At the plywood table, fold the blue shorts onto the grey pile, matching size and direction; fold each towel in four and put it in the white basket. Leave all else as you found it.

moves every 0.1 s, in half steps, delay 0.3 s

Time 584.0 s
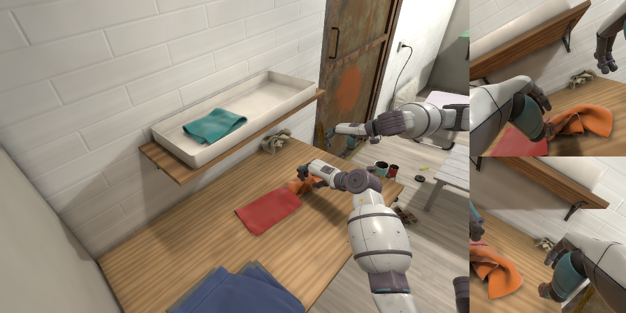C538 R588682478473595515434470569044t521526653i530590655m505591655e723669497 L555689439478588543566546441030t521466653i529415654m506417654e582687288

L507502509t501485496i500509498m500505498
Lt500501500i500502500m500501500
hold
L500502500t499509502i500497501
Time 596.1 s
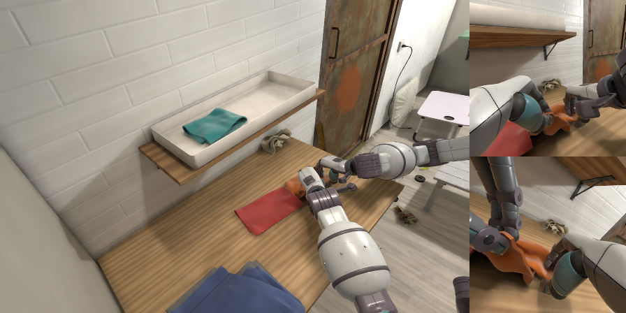C538 R573708457485597519460477589025t522537652i530582653m506583654e690697474 L557689432530582549545534417000t521448652i525428655m505437652e574672272

R500502500t501509498i499491498
Rt501514495i499487496m501494499
R500502498m501493499
Rt502518493i500483494m501492498
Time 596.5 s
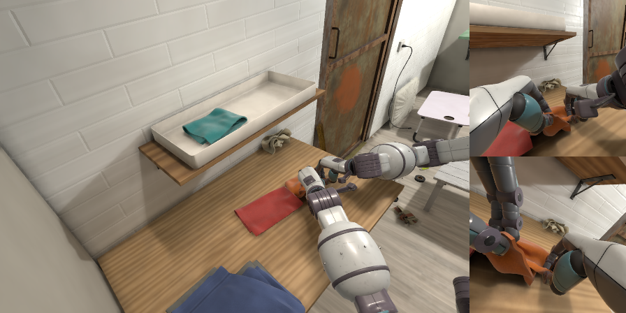C538 R573708457485597518460477589002t523552648i530574652m505575652e690697473 L557689432530582549545534417000t521448652i525428655m505437652e574672272

R500502498m500492497
Rt502519492i499483494m500491497
Rt502520491i499482493
R502502498i499481493m501491496
Rt502521491m501490496
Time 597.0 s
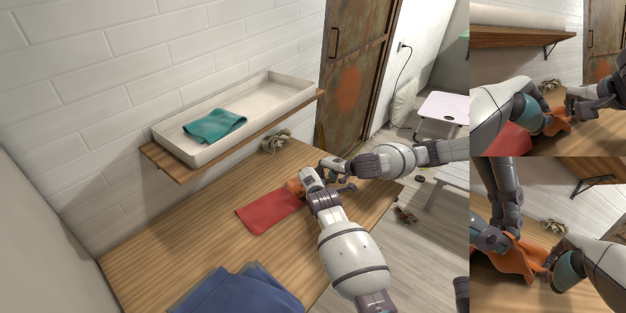C538 R573709457485597519460477589001t523553649i530574653m506574653e690697473 L557689432530582549545534417000t521448652i525428655m505437652e574672272

Ri499481493
hold
Rt502522490i499480492m501490496
hold
Ri500480492
Rt503523490
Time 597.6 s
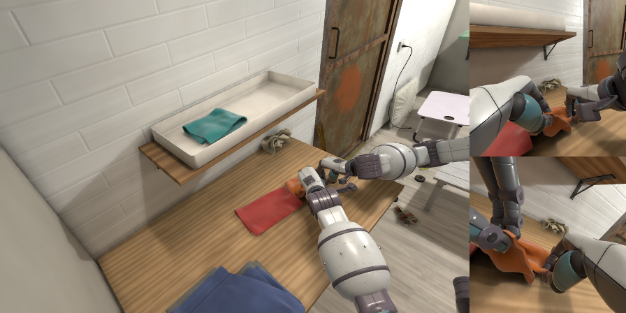C538 R573709457485597519460477589000t522552650i529573654m506572654e690697473 L557689432530582549545534417000t521448652i525428655m505437652e574672272

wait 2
R504490504500496502500m501489496 L498496502500498502500
R507478507500494504500 L496492504498496504500
R509470509499492506500 L496490504498494504500
R509468511499492506500i499479492m500489495 L498492504498494504500
R509468511499492506500t502524490e522482522 L496492504498494504500
R509470509497492506500e522480522 L495492506498496504500
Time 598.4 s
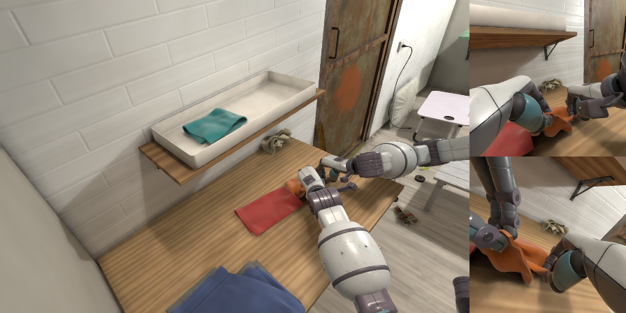C538 R573707457483597518458476588000t523552650i530573654m506572654e692696475 L556689432528582549545534418000t521448652i525428655m505437652e574672272

R509470511497492506500t502525489i499479491m501489495 L496492504498496504500
R509472511497492506500i499478491 L498492504500494504500
R509472511500494504500 L497490506497494506500
R509472513498494504500 L495488506495494506500
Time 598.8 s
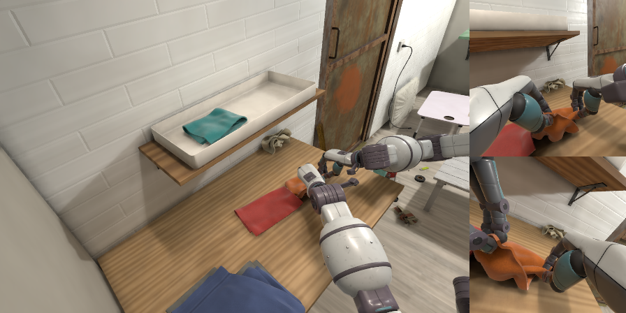C538 R575700459478596516455475585000t523552651i530573655m505571654e696693479 L555687433524584549548534419000t521448652i525428655m505437652e574671273

R507472515496494504500 L493486507495492508500
R507474515496494504500 L493488507495492508500
R505474513498494504500 L493488507495492506500
R507474513498494504500m501489495 L491486505495492506500
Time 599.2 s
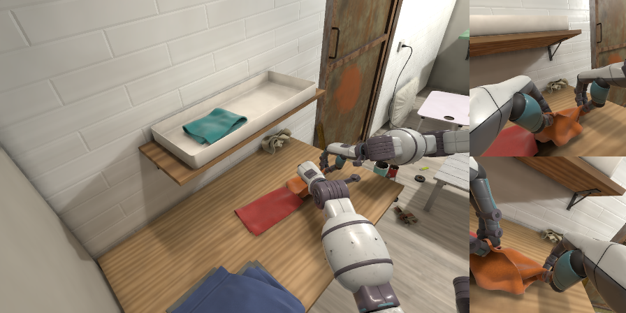C538 R577694461474596514451474583000t523552651i529573655m506571654e700690482 L554685434519585548550534420000t521448652i525428655m505437652e573671275

R507472513498494504500e518480518 L493488505495492508500
R507472513496494504500e518478518 L493486507497492508500
R505472513496494504500t502525489 L493486507497492506500
R507474513496494504500 L493486507495492506500
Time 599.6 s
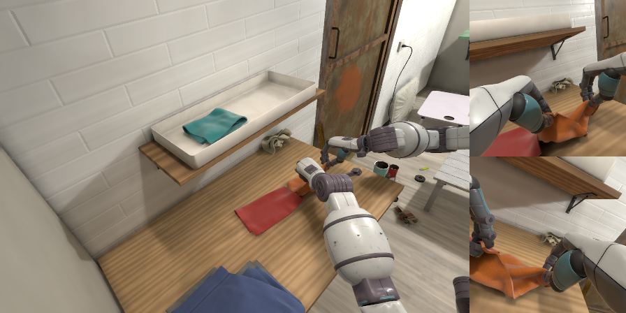C538 R578689464471595510448475582000t523552651i529573655m506571654e704687485 L552683435513588546553534422000t521448652i525428655m505437652e573670277

R507474513498494504500 L493488505495492508500
R507474513498494504500i500477491 L493490505495494508500
R503484508 L496494504498496504500
Rm501488495
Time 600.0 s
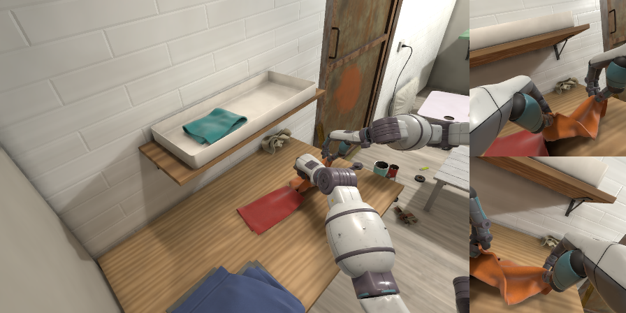C538 R579683467468595507445476580000t523552651i529573655m506571654e707683488 L550680436506589545556534424000t521448652i525428655m505437652e572669280

Rt502526488
R500500500
Ri499477490
hold
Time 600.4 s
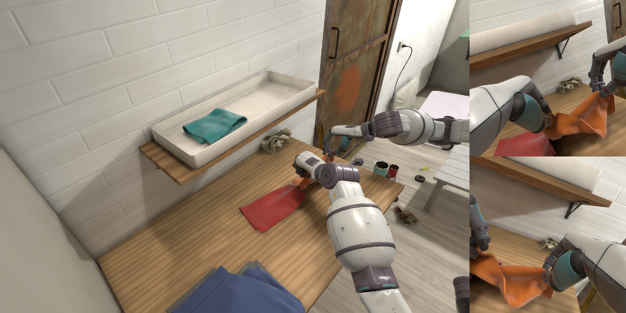C538 R580680468467594505443476579000t524552651i530573655m506571654e709681490 L549678437502590543557534425000t521448652i525428655m505437652e571669282

hold
hold
hold
hold
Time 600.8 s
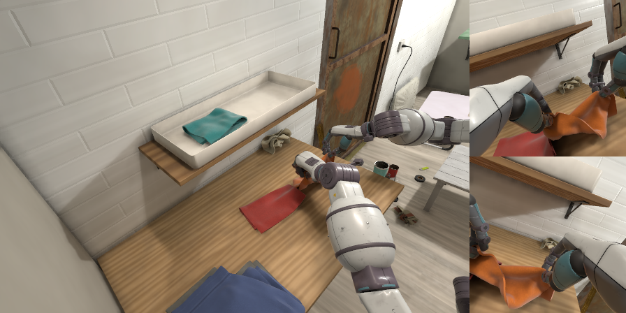C538 R580680468467594505444476579000t525552651i532572655m506570654e710681490 L549678437502590543557535425000t521448652i525428655m505437652e571669282

hold
hold
hold
hold
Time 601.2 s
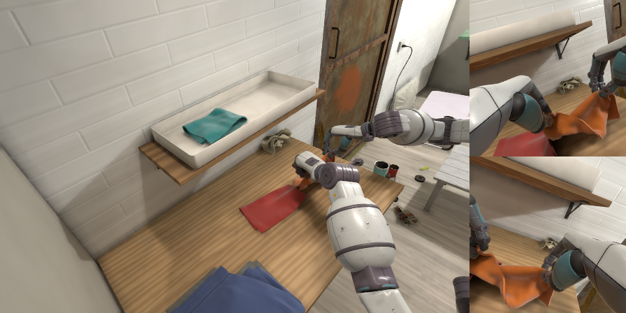C538 R580680468467594505444476579000t525552651i532572655m506568654e710681490 L549678437502590543557535425000t521448652i525428655m505437652e571669282

hold
R500498502 L498490502498498502500
R500496502500498500500 L498480504498496504500
R500496502 L497472506497496506500
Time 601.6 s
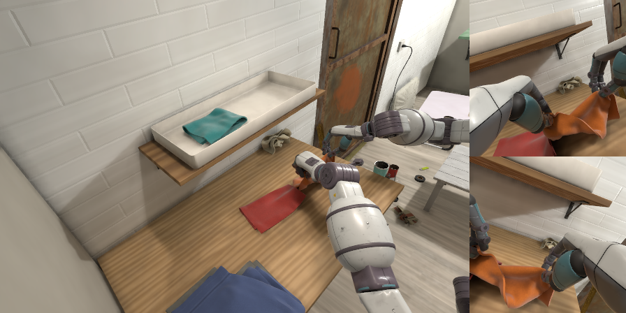C538 R580680468467594505444476579000t525552651i532572655m506568654e710681490 L549678437502590543557535425000t521448652i525428655m505437652e571669282

R500496502 L498474504497496506500e489480511
R498496504500498500500 L498474504497496506500
R498494504 L498476504498496504500
R500494502500498502500 L497474506498496504500
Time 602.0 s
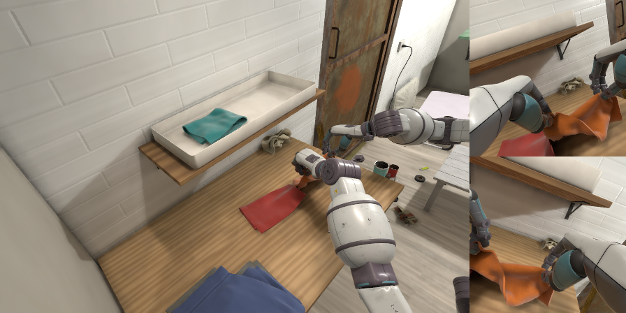C538 R580679468467594505443476578000t525552651i532572655m506568654e710681490 L549675438499591542558535426000t521448652i525428655m505437652e571667284

R500496502t500527488 L498474504497496506500
R500498502500498500500 L498474504497496506500
R500496502 L498474504497496506500
R500496502500498500500m500490495 L495474506498496504500
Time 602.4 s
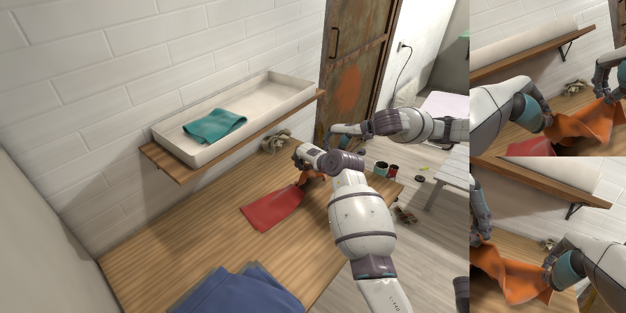C538 R579678469466594504442476578000t525552651i532572655m506568654e710681490 L548670438495591541559536427000t521448652i525428655m505437652e569664286

R498496502500498500500i497476490 L497476506498496504500
R498496502500498500500 L496476504495496506500
R500496502500498500500 L498476504497496506500
Rt500527487 L498484502
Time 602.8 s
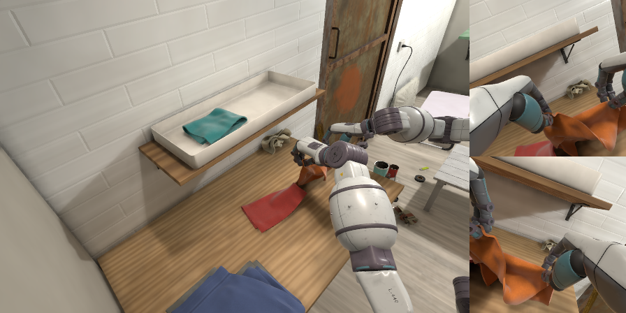C538 R579677469466594504441476577000t525553651i532573655m506568654e710680491 L547664439491592539559537428000t521448652i525428655m505437652e568661289

hold
L500500500
hold
hold
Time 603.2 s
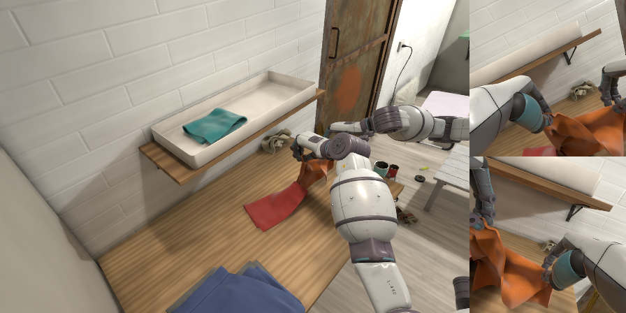C538 R579677470466594503440476576000t526553651i533573655m505566653e710679491 L546660440487592537560537429000t521448652i525428655m505437652e567659291

hold
hold
hold
hold
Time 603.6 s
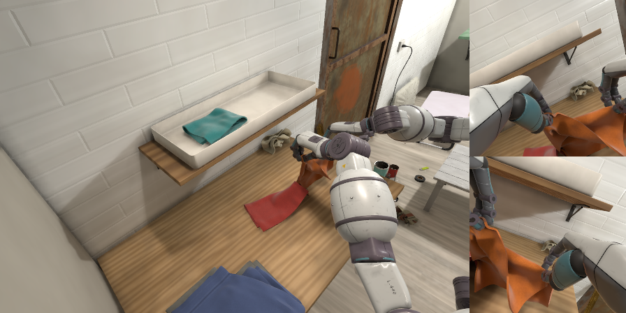C538 R579677470466594503440476576000t526553651i533573655m505566653e710679491 L546660440487592537560537429000t521448652i525428655m505437652e567659291

hold
hold
hold
hold
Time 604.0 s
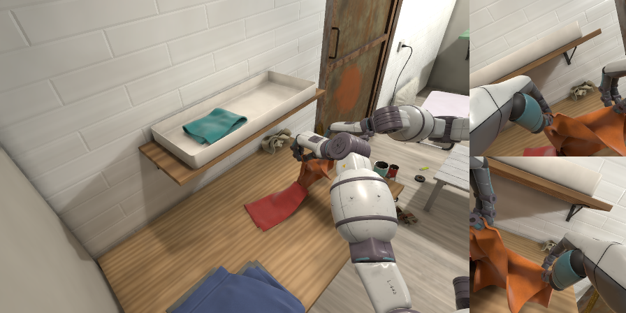C538 R579677470466594503440476577000t526553651i533573655m505566653e710679491 L546660440487592537560537429000t521448652i525428655m505437652e567659291

hold
hold
hold
hold
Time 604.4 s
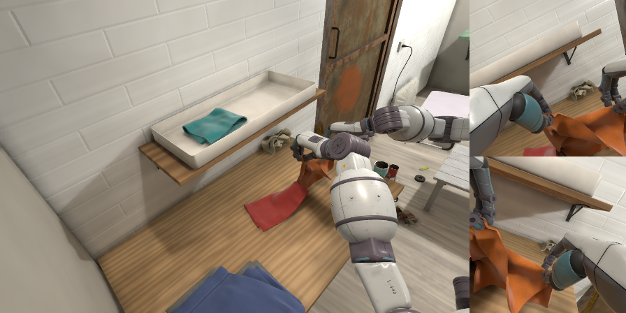C538 R579677470466594503440476577000t526553651i533573655m505566653e710679491 L546660440487592537560537429000t521448652i525428655m505437652e567659291

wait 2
R506502503500496500500 L503504506500498500500
R514504503500494500500 L507510513
R520506504500494500500e535484510 L508512517500498500500
R520508504500496500500e533482509 L506512517500496502500
R510508505500496500500e521488506 L500514516498496500500
R502508504500496498500 L496518516
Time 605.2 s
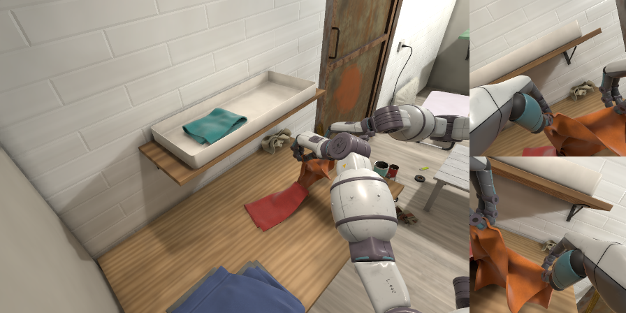C538 R580677470466594503439476575000t526553651i533573655m505566653e713679492 L547661441487592537560537430000t521448652i525428655m505437652e567660293

R497508506498496498500 L492518517498498498500
R497508506498496498500 L490518517
R497510506498496498500 L492518517498498500500e500498516
R497508506498496498500 L492516517498496500500
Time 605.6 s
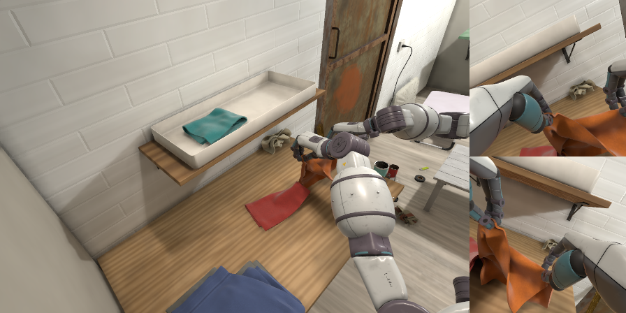C538 R583679471467594502436476573000t526553651i533573655m505565653e717676493 L547664445486592536562537431000t521448652i525429655m505437652e568661296

R498508504498496498500 L492516517498496498500
R498508504 L492518517
R495508508500498498500 L492520515
R491508509500500496500 L493522511
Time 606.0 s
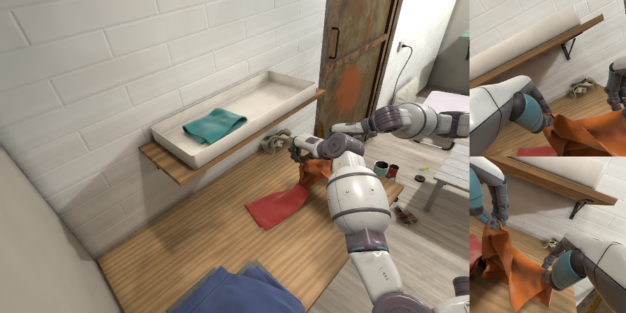C538 R582681472468595500434478572000t526553651i533573655m505565653e718676493 L545668448486593535563535431000t521448652i525429655m505437652e568661300

R491508511 L493524509
R491510509498500498500 L493526509
R493508511498500498500 L495524512
R493508511 L495524512
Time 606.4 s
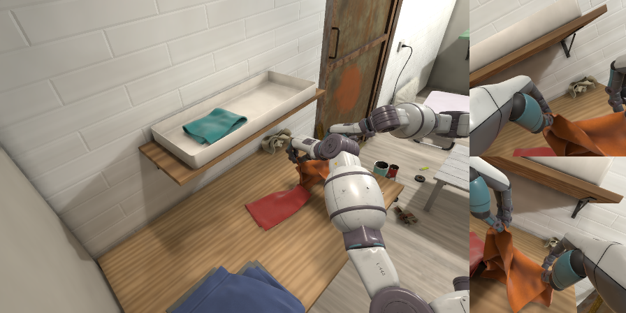C538 R581683474471596499433480571000t526553651i533573655m505565653e717676493 L544672451487593534564534432000t521448652i525429655m505437652e569663303

R491508511500500498500 L493524509
R491510511500500498500 L493524507e502504504
R491512513498500496500 L498522504502498502500
R490516515497500494500 L504522498504498504500
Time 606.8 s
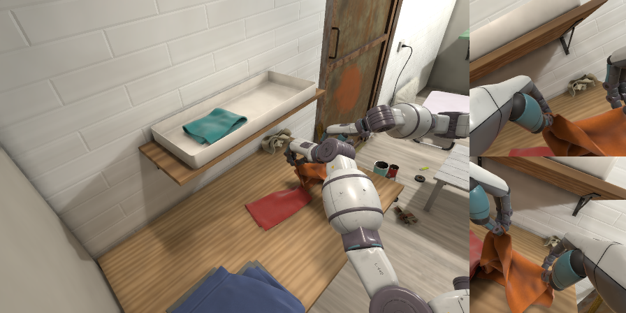C538 R579684476472596498432481571000t526553651i533573655m505565653e717676493 L543677454487593534564534431000t521448652i525429655m505437652e570665304

R490516517497500494500 L509524495506500505500
R490518519499500494500 L507524493506500505500
R490518517498500496500 L505524492506500505500
R490518517498500496500 L507524495506500505500
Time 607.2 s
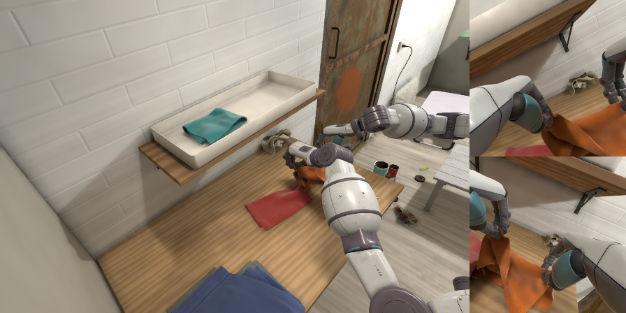C538 R577687479475597497432485572000t526553651i533573655m505565653e714677493 L542682454485592536564537432000t521448652i525429655m505437652e572669303

R490518517497500494500 L507524495506500505500
R490516517 L506520497506500505500
R493510511498500498500 L504514496
hold
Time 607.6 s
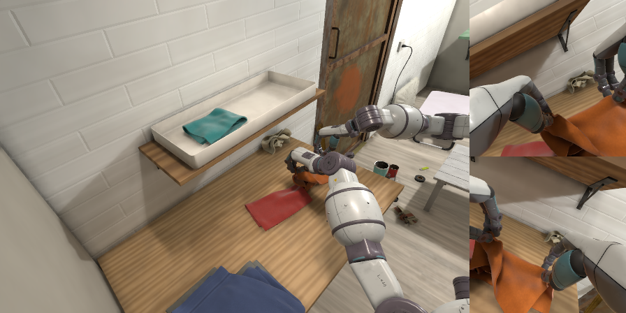C538 R576691482479598496431488572000t526553651i533572655m505565653e713677493 L543687453482590539563541434000t521448652i525429655m505437652e574673301

hold
hold
hold
hold
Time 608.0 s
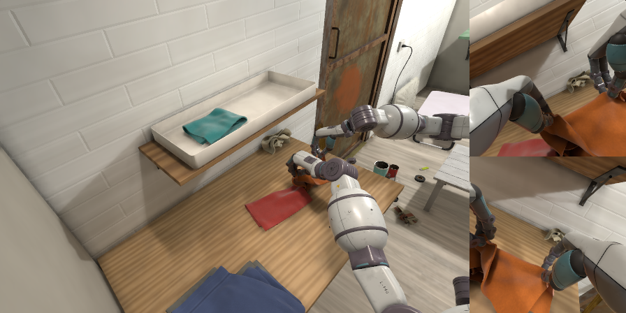C538 R574693484481598494431491572000t526552652i533572655m505565653e711677492 L544689453480589541562544435000t521448652i525429655m505437652e575676299

R500502502500502498500 L500506496502506500500
R500502504 L501512490506510499500
R500500504 L502514484508512499500e498500462
R500500504 L502512484508514497500e498498462
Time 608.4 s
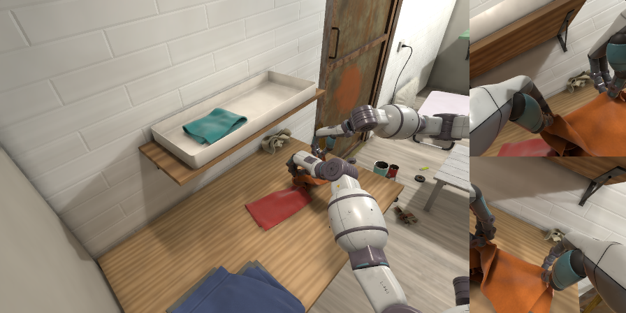C538 R574693484481598494431491572000t526552652i533572655m505565653e711677492 L544690453481589541562544435000t521448652i525429655m505437652e575676299

R500500504498500498500 L502510484508514497500e498496464
R500502504 L504516484508514497500
R500502504 L503514486508514497500
R500502504 L501514486508514497500
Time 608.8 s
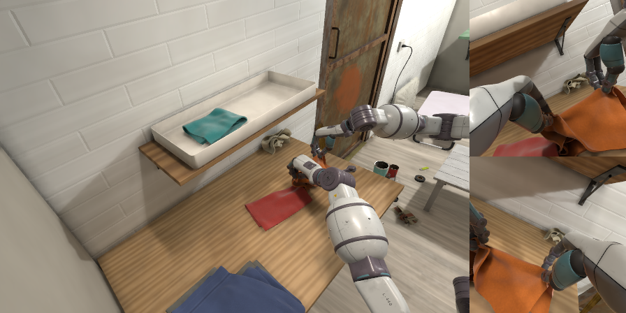C538 R574693485482598494432491573000t526552652i533572655m505565653e711677492 L545692450486587547556546431000t521448652i525428655m505437652e575676293

R500500504 L501512486508514497500
R499502506498500498500 L502512484508514497500
R497506510 L501512488508514497500
R493510511498500498500 L497514490508514497500
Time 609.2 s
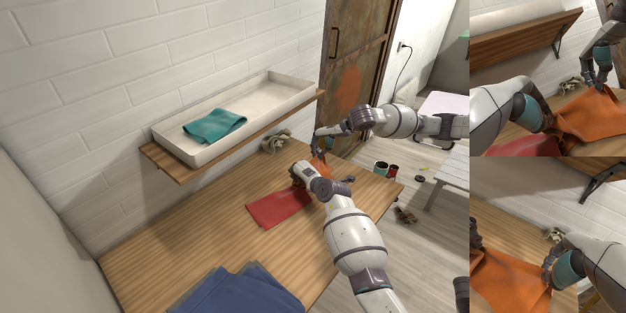C538 R574694486483598494432493573000t526552652i533572655m505565653e711677492 L546695447492584553550550429000t521448652i525428655m505437652e575676286

R493512513496500496500 L499516490509516495500
R490512515496500496500 L497514490509516493500
R490510515496500498500 L499512490509516495500
R493512513496500498500 L499514492509516495500
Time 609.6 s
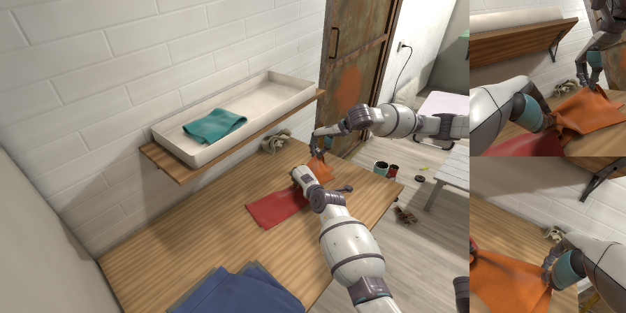C538 R573695488484598492432495573000t526552652i533572655m505565653e710677492 L546698445499581559544553427000t521448652i525428655m505437652e574673281

R492512515496500498500 L503514494509516495500
R492512515496500496500 L497512490507514495500
R490514515 L495508489505510494500
R490514515498500496500 L493504493
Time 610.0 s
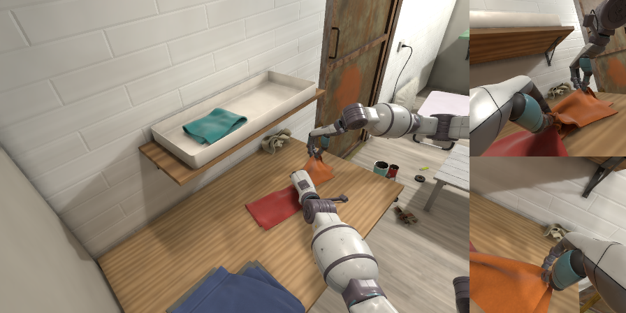C538 R572698491487599489432499573000t526552652i533572655m505565653e708677492 L547700443509577563537556426000t522448652i525428655m505437652e569662278

R490516515498500496500 L500504498500504498500
R488514515498500496500 L500504500498504500500
R489516513499500494500 L498500500498504500500
R491516513499500494500 L500504500
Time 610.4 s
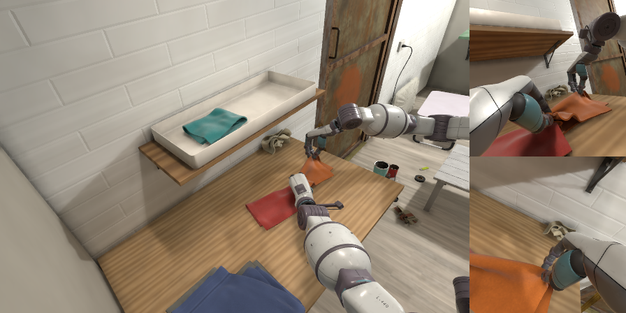C538 R570700494490599487432502573000t526552652i533572655m505565653e706678492 L546702442515574565535558426000t522448652i525428655m505437652e563644280

R490516515498500496500e486494501 L500504498500504498500
R490512515500500496500
R495506510
hold
